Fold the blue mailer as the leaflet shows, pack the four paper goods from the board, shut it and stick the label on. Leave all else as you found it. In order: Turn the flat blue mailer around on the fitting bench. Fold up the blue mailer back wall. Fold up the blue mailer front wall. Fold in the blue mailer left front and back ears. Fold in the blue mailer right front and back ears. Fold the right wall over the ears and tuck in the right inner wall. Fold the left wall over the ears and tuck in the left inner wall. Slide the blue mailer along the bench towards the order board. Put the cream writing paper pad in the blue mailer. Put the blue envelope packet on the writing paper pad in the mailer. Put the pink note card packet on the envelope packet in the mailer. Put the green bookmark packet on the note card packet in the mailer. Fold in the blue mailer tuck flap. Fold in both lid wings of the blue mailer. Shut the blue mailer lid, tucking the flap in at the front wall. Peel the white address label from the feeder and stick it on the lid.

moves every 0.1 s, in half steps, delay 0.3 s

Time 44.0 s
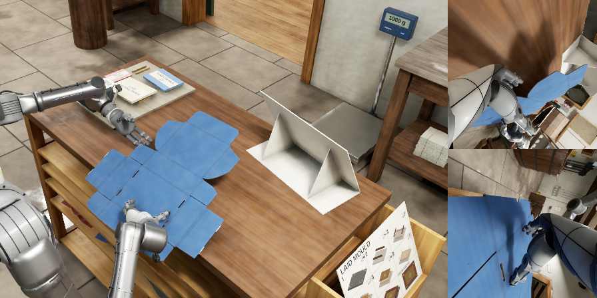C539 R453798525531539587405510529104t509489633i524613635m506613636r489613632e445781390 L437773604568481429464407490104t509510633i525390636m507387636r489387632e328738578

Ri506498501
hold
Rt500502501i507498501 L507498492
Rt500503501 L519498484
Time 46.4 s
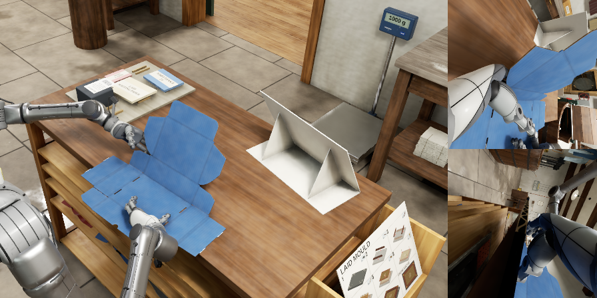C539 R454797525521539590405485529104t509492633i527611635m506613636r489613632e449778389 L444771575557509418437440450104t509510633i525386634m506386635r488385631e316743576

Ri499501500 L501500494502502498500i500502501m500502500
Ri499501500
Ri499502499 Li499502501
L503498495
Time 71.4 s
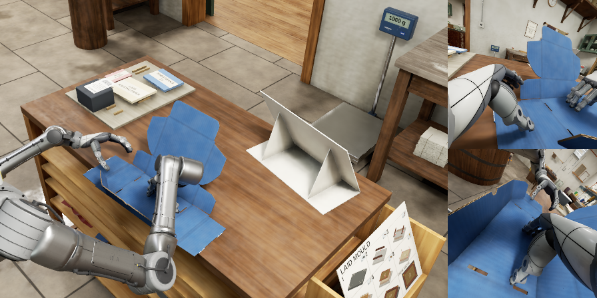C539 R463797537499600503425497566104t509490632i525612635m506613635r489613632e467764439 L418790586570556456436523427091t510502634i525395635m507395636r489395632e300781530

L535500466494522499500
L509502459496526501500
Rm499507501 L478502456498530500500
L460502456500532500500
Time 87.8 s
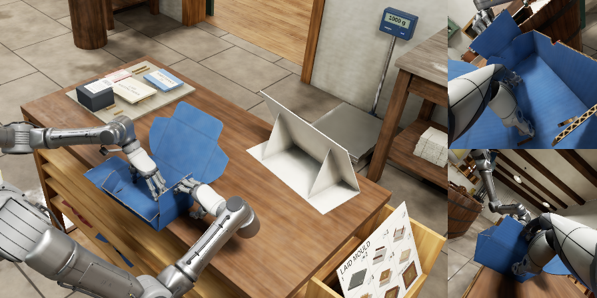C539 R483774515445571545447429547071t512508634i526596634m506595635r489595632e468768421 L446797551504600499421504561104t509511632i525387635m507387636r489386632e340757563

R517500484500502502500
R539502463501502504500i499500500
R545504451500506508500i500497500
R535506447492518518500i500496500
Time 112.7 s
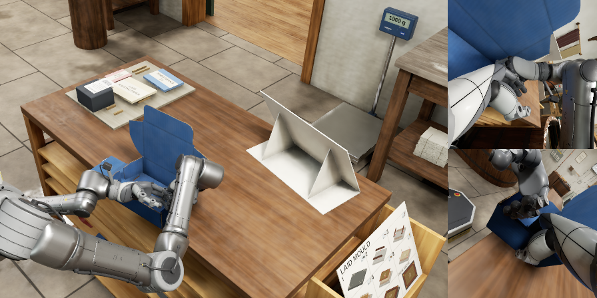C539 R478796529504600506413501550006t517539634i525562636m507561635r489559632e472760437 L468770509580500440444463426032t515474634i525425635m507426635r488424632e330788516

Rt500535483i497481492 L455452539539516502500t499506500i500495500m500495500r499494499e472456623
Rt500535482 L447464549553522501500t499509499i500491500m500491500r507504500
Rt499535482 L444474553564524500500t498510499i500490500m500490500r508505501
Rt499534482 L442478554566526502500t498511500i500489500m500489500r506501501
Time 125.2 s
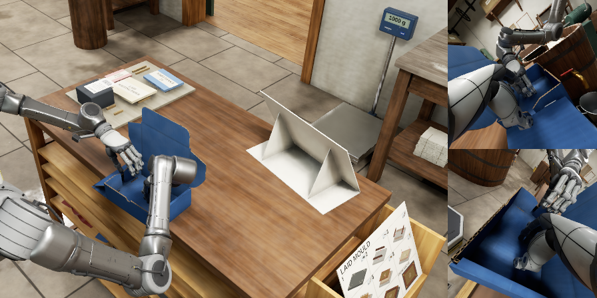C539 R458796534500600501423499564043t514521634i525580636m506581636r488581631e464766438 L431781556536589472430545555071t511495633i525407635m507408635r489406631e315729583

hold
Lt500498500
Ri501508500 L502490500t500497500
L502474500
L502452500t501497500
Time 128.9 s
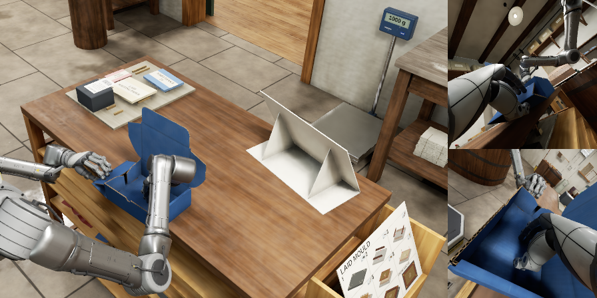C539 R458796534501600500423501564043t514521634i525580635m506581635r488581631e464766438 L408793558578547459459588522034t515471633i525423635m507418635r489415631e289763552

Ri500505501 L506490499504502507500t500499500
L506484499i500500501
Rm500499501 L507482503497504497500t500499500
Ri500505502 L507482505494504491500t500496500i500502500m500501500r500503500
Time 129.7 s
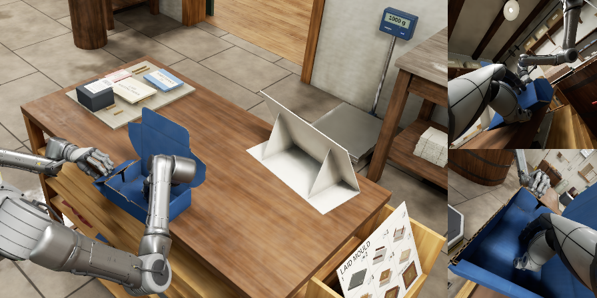C539 R458796534500600500423500564043t514521634i525580635m507580635r488581631e464766438 L410789558575551457456586525046t513481634i525418636m507420635r489420631e289759556

L509490502i500497500
Rt501506500 L506494501500502498500
Rm499500500 Lt501496500r500499500
Lt501495499
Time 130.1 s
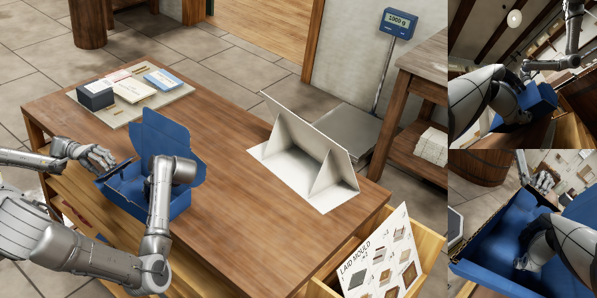C539 R458796534499600501423499564043t514521634i525580636m507580636r488581631e464766438 L412785559576546454461589524054t513486634i525416636m506416635r489416631e292760557

Rm499501500 Lt501494499
Rm500501500 Li500502500m500501500r500502500
L509494502503502503500t501491500i499504500m500502500r500506500
Ri500506500 L517488502506504509500t501487499i499506499m500503499
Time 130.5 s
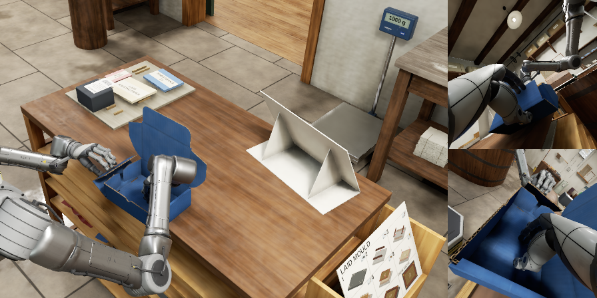C539 R458796534500600501423499564043t514521634i525580636m506580636r488581631e464766438 L412785559576545453462589524055t512486634i525415635m507416635r489415631e293760557

L533480501512508518500t501488499
Rt501506500 L545476500516510525500t500492499i500503500m500502500
L553478501521510530500t500497500i500500501m500500501r500499500
Rm501500500 L554482496523510532500t499503501i500496501m500497501r500495500
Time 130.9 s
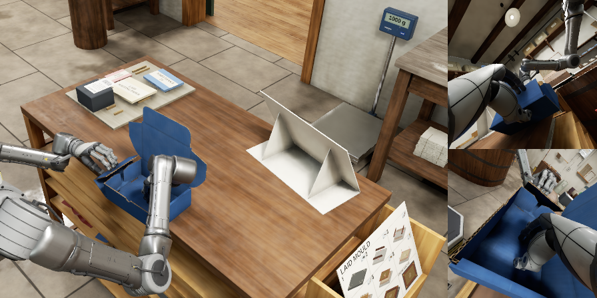C539 R458796534500600500423500564043t514521634i525581635m506580635r488581631e464766438 L414784559573550453458587527045t514480634i524420635m506418635r489420631e294758559

L554486492526508535500t499507500i500493500m500495500r500493500
L551492489527504537500t500502500i500499500m500501500r500499500
L541496489523502532500t500502500i500498500m500499500r500498500
Rt501505500 L530498489519500522500t499504500i500495500m500495500r500495500
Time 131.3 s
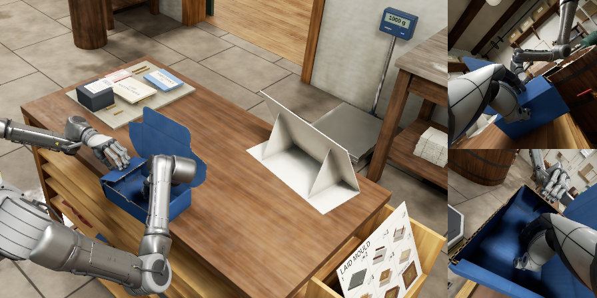C539 R458796534501600500423500564043t514521634i525581635m506580635r488581631e464766438 L424781558557570457444571542047t513480634i524418636m507417635r489417631e302747571

Ri500504502m500500501 L517500492511500514500t499506500r500493500
L507500496m500496500r500496500
hold
Lm500499500
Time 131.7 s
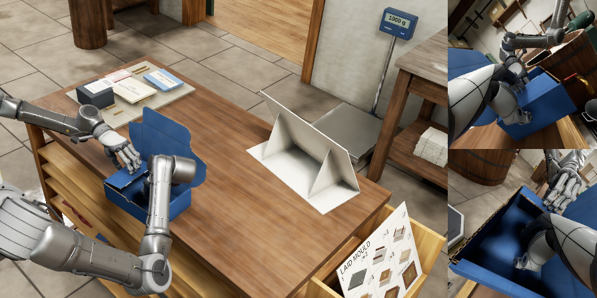C539 R458796534501600500423501564043t514522634i525581635m507580635r488581631e464766438 L431781556540586469432551553059t512488634i524413635m507413635r489412631e313732581

Rm500501500 Lt500499500
L502502500503500503500
L504504499508500508500i500501500r500501500
Rt501505499i501505500 L508506498512500516500i500503500m500504500r500504500
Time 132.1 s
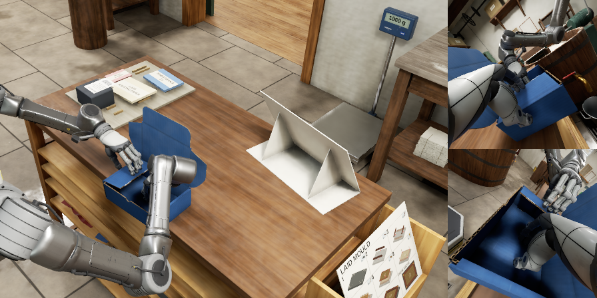C539 R458796534500600501423499564042t514521634i525580636m507580636r488581631e464766438 L431780556539587469431550553064t512491634i524411635m507410635r489410631e314730582

L510506500515500521500t500491500i500504500m500502500r500506500
L510508500518500525500t500491500
L508514500520500526500t501491500i500503500m500502500r500504500
L506520499522500526500t500492500i500504500m500504500r500503500
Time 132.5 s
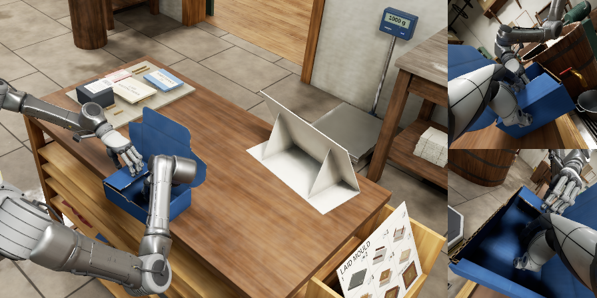C539 R458796534500600501423500564043t514521634i525580635m507581635r488581631e464766438 L432782556532591475428541556062t512490634i524413635m507412635r489413631e316726584

Rm499500500 L504530501522502524500t500491499i500505500m500505500r500503500
L503542505521508520500t500494500r500503500
Rt501505500 L503550512524514515500t500494499i500505499m500504499r500504500
Rt500504500i500501501 L501544512523516511500t500496500i500506500m500504500r500504500
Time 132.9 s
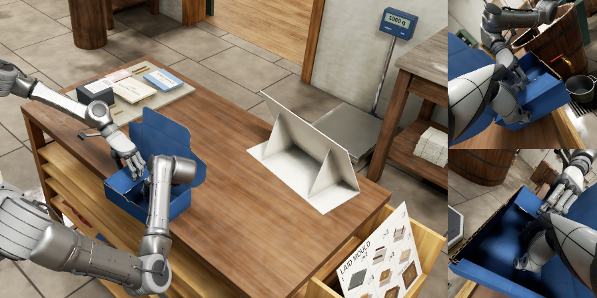C539 R458796534500600501423500564043t514521634i525581635m507581635r488581631e464766438 L432785557516598489422519560052t513483634i525416635m507413635r489418631e326712588

Rt500507500i500497500m500499500 L498534511518514508500t500496499i500505500r500504500
Rt501510499i499495500m500498500 L496522509t500496500i500504500m500503501r500503500
Rt501510499 L495512507504504501500t500496500i500505500m500503500r500503500
Rt501510499 L495504505t500496499i500505499m500504499r500503500
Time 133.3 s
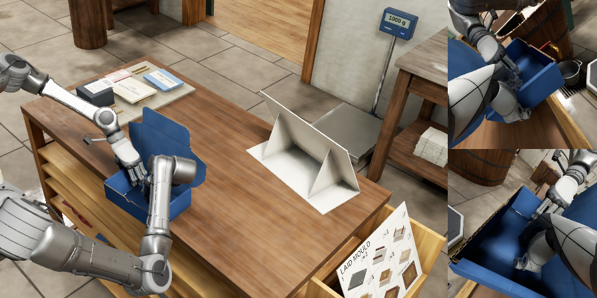C539 R458796534500600501423500564043t514521634i525581635m506580635r488581631e464766438 L432794559506600503427502568040t514476634i525421635m507419635r489422631e337707588

Rt501509499 Lt500495499i499506499m500504499r500504500
Rt500507499i500497500 L500502500t500496499i499507499m500503500
R500500500t500507499 L500500500t500496500m500502500
Rt500507500 Lt499497500i500507499m500502500r500501500
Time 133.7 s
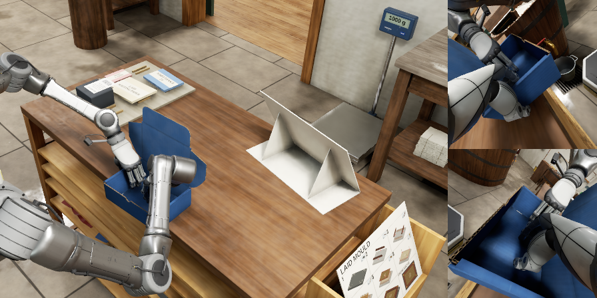C539 R458796534500600500423500563042t514521634i525580635m506579635r488581631e464766438 L431796561505600506429499570032t515471633i525422635m507423635r489427631e338707588

Rt500503500i500497500 Lt500495500i499508499m500503500r500502500
Lt500493499i499508499m500503500r500502500
Lt500491498i499510498m500504499r500503500
R499504496t499499500 Lt500489497i499511498m500505499r500503500
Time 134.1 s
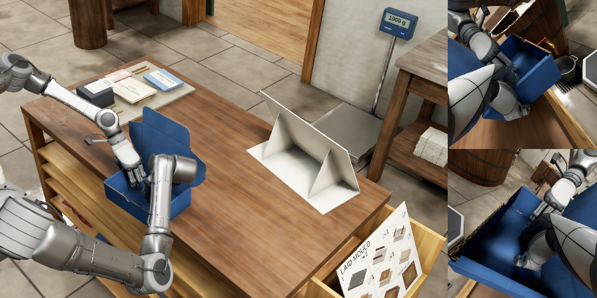C539 R458796535500600500423500563035t515527633i525578635m506578635r488581631e465766439 L431796561505600505429499570028t515469633i525425635m507426635r489429631e338707588

R501516494t499498500i500501500m500501500 L496500499t501488497i499512498r500503499
R500530490t499497500 L494500499t501487496r500503499
R502532489500500498500 L494500499t501486496i499513497m500505499
Rt499496501 L494500501t501485495i499514496m500506498
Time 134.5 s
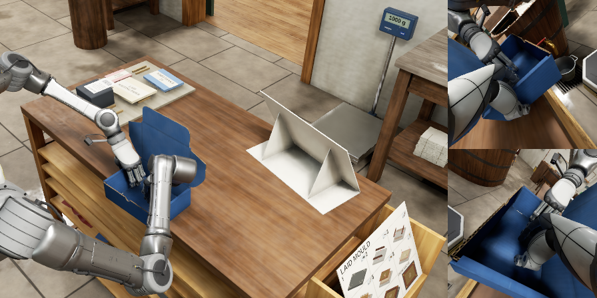C539 R458796535500600500423499564034t515527633i525577635m506578635r488581631e464766438 L431796561505600506429499570026t516468633i525426636m507427635r489431632e338706588

R502532491i500501501 L497498503t501484495i499515496
L495496503t501483495r500504499
Rt499495502 L495494503t501483494i498516495m499507497
L495492503t501482494i498517495
Ri500501501 L495492503t501481494i498518495m500508497r500505498
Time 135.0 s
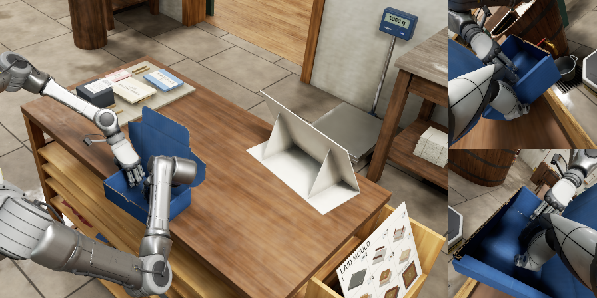C539 R458797534500600502423499563035t515528632i525578634m506579635r488581631e464766438 L431796561505600506429500570025t516467633i525425636m507427635r489431632e337707588

Rt499494501 L495490503t501481493i499519495
L495488503t501480493m500509497
L495488505t501479492i498520494
Rm500501501 L497486505t501478492i498522494m499511497
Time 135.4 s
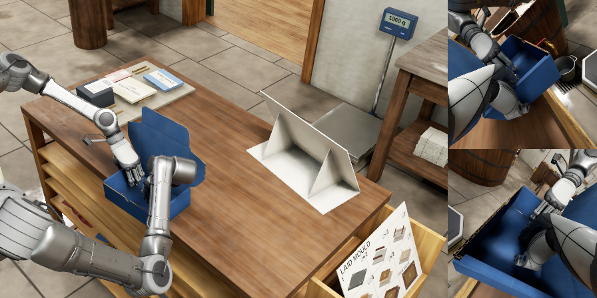C539 R458796534500600501423499563035t515528633i525579635m506580635r488581631e464766438 L430795561505600506429500570024t516466633i524425636m507427635r489431632e337707588

Lt501478491i498522493r500504499
Lt501478491i498522493m500510497
L502488500t501477491i497521493m500509497
Lt501476490i497520493m500508497r500502500
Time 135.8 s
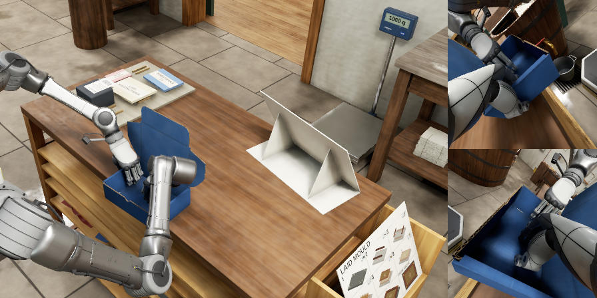C539 R458797534500600501422499563035t515528633i525578635m506579635r488581631e464766438 L429795561505600506429499570014t517461632i525430636m506431635r489434631e336706588

Lt501474489i497519493m500507498
Lt501473487i497518493m500506498r500502500
Lt501471486i497519492m499507498r500502499
Lt501473487
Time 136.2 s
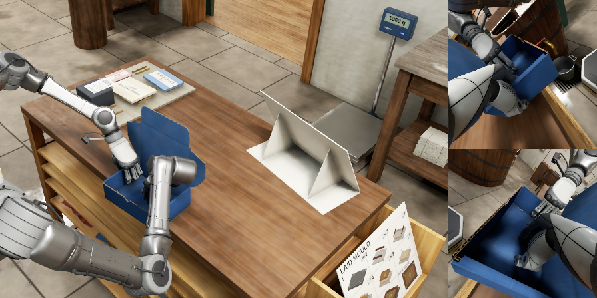C539 R458797534500600501423499563035t515527633i525578635m506578635r488581631e464766438 L429795562505600506429499570004t517458632i525437635m506438633r489437630e336706588

L503492497t500479491i497515494m500505498r500501500
L503494497t499484494i497512496m500503499r500499501
L503498497t498488496i498509497m500502500r500498501
L503500497t498490497i499508498m500501500r500499501
L502504498t497491497i499506498m501500500
L502506500t497492497i500505498m500499500
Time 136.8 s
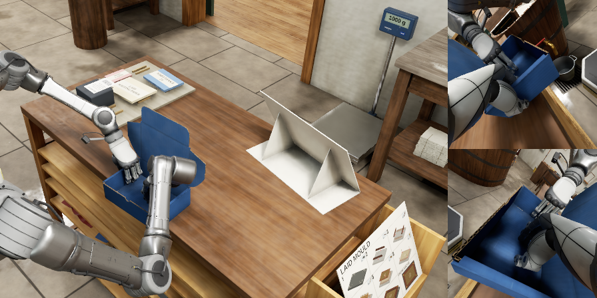C539 R458797534500600501423499563035t515527633i525578635m506578635r488581631e464766438 L429795562505600506429499570005t517459633i524437635m506439634r489439630e336706588

L502508500t497493497
L502510500t497494498i500504499
L502512498t497495499m500501500
Lt497495499
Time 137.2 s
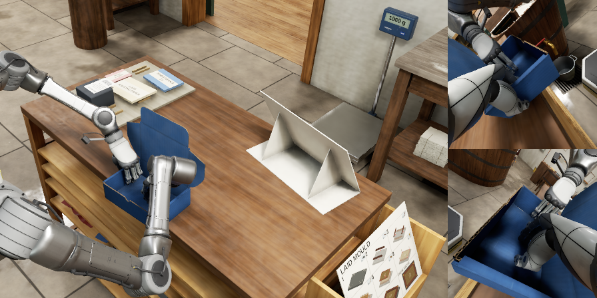C539 R458797534500600502423499563035t515527633i525578635m506578635r488581631e464766438 L429795562505600506429500570006t517460633i525438635m507438635r489438631e336706588

Lt497495499i499503499
Lt497494498i499502499
Lt497494498
L500508500t497494498
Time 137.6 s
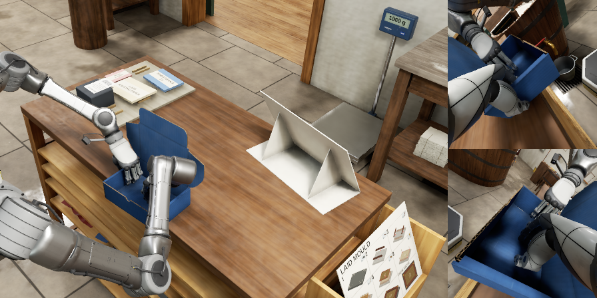C539 R458797534500600502423499563035t515527633i525578635m506579635r488581631e464766438 L429795562505600506429500570007t517461634i525439635m506439635r489438631e336707588

R502528491 Lt497490496i500503499m500501499
R502506491 Lt499478491i499510497m500504498r500502499
R502476489 Lt501466484i497517493m500508496r500504499
R503428485500504498500 Lt501465482i497518492r500504499
R503386477500508500500 Lt501467483i497520492m499509496
R508376461500516500500t499496501i500503500m500503500r500503500e526478490 Lt501467483r500503499
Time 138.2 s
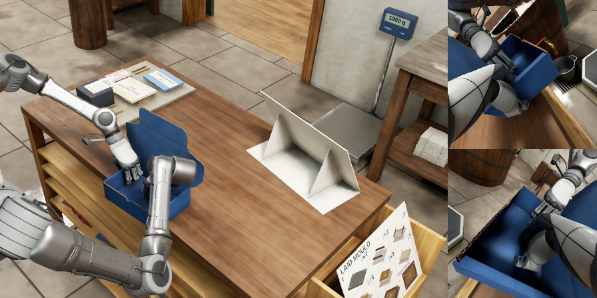C539 R458796534500600501423500563039t514524633i524579635m506580635r488581631e465766438 L430796562505600506429500570004t517459633i525438635m506439634r489439630e336707588

R519384447502524502500t499492500i500508500m500507500r500508500e523486474 Lt500467483
R540410432509532504500t498489500i500510500m500510500r500510500e519500447 L500506500500504502500t500467483
R560436421516538507500i500508500e511512420 L508506507500506502500t500467483
R581458414522542507500e496524398 L518506515500510502500t500467483i496520491
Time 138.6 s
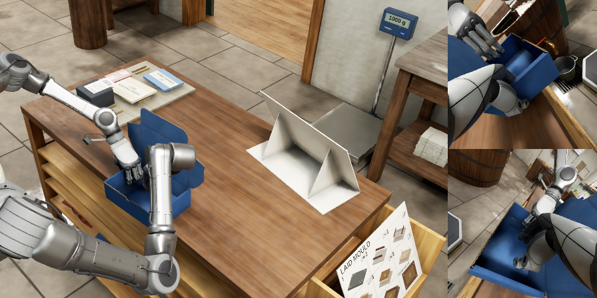C539 R459775528501600501428499570045t514520634i525582636m506582636r488583631e469763436 L430796562505600505429500570003t517458633i526438636m506439634r489440630e336707588

R595470409526546509500e480530390 L525506519500514500500t500467483
R599478409529548510500e466532393 L522506518502512500500t500467483i495519491
R600478406531548510500e458532401 L516506515502510500500t500466483
R598478407530548508500e452530414 Lt500466483
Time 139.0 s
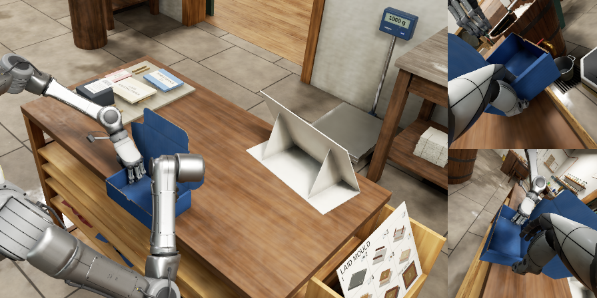C539 R473762513498599515450486586064t512511634i525591636m506591636r488591631e471765420 L433796564505600505433500574003t517458633i528439635m506439634r489440630e338708587

R599480409530550508500e447528428 Lt500467483
R597480409528550508500e447526444 Lt499467483
R593480412528548508500e448524458 Lt499467483
R578484426524540507500e459520474 Lt499467483
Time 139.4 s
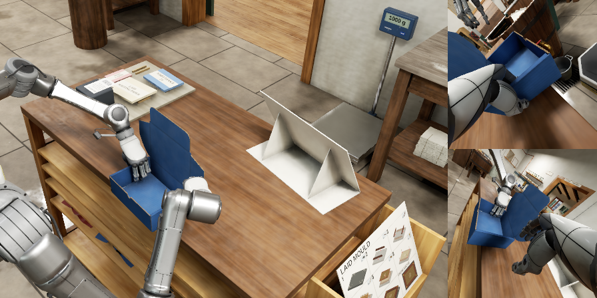C539 R493758495501593537483464592064t512511634i525591636m506591636r488591631e462772399 L436796566506600505437500578003t517458633i526439635m506439634r489440631e342711586

R558488446517530504500 Lt499467483
R530494471509516502500 L496506501t499467483
R510496490504508499500 Lt499467483r500504498
Lt499467483
